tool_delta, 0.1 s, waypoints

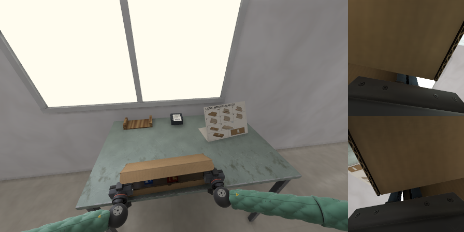R 214 690 509, -13 5 99, -99 -4 -13, 21. L -290 688 430, -19 5 98, -98 4 -19, 3. Base. Camera 1650, 0 55 84, 100 0 0

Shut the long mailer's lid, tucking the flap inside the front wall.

R499499434 L501500499499502500502 B500500500
